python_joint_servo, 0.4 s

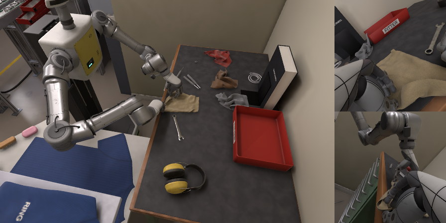R joints 47 72 -50 115 112 -41 -40, 579 -205 942, 6 29 -95, 24 92 30, 15, tips 16 36 133, 25 67 135, 7 68 135, -11 66 131. L joints 51 14 -48 103 21 -96 60, 644 -53 940, -2 -6 -100, -99 16 1, 13, tips 16 -37 133, 25 -66 135, 6 -68 135, -11 -65 131. Torso joints 717. Base. Camera 788 -873 1820, -14 61 -78, 98 21 -1
right.servo_j([0.816, 1.254, -0.876, 2.005, 1.963, -0.720, -0.701])
right.gripper.move(0.015)
right.move_thumb(0.016, 0.036, 0.133)
right.move_index(0.025, 0.067, 0.135)
right.move_middle(0.007, 0.068, 0.135)
right.move_ring(-0.011, 0.066, 0.131)
left.servo_j([0.891, 0.246, -0.841, 1.805, 0.370, -1.673, 1.051])
left.gripper.move(0.013)
left.move_thumb(0.016, -0.037, 0.133)
left.move_index(0.025, -0.066, 0.135)
left.move_middle(0.006, -0.068, 0.135)
left.move_ring(-0.011, -0.065, 0.131)
torso.move(0.717)
base.move(0.000, 0.000, 0.000)

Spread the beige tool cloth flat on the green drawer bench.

right.gripper.move(0.002)
right.move_thumb(0.016, 0.045, 0.131)
right.move_index(0.024, 0.062, 0.133)
right.move_middle(0.007, 0.064, 0.134)
right.move_ring(-0.011, 0.063, 0.131)
left.gripper.move(0.015)
left.move_thumb(0.016, -0.036, 0.134)
left.move_index(0.025, -0.065, 0.135)
left.move_middle(0.007, -0.065, 0.135)
